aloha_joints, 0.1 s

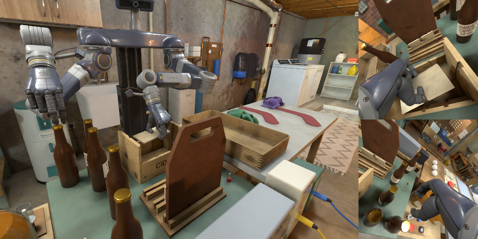R joints 68 59 -38 106 55 -105 5, 450 -391 276, 0 0 -100, 100 0 0, 36, tips 15 21 124, 24 71 125, 6 72 125, -10 40 66, -21 39 60. L joints -2 73 -85 90 46 -100 108, 430 -83 128, -14 -12 -98, -93 -32 17, 18, tips 17 -23 107, 17 -68 108, 6 -45 63, -10 -42 56, -22 -41 51. Torso joints 590. Base. Camera 1034 -359 463, -78 51 -36, 53 85 3
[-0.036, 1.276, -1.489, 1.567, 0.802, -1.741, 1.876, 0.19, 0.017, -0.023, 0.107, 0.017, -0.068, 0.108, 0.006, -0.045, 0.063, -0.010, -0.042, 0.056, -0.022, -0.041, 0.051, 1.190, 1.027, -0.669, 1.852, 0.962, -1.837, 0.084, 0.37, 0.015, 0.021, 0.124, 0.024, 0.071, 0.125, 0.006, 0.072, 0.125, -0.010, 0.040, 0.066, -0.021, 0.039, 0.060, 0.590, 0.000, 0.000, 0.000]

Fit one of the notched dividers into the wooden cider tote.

[-0.017, 1.267, -1.426, 1.554, 0.854, -1.752, 1.900, 0.03, 0.017, -0.027, 0.105, 0.018, -0.063, 0.106, 0.006, -0.045, 0.063, -0.011, -0.042, 0.056, -0.021, -0.041, 0.051, 1.212, 1.032, -0.687, 1.866, 1.006, -1.819, 0.083, 0.35, 0.015, 0.021, 0.124, 0.024, 0.070, 0.125, 0.006, 0.070, 0.125, -0.010, 0.041, 0.066, -0.021, 0.039, 0.060, 0.591, 0.000, 0.000, 0.000]
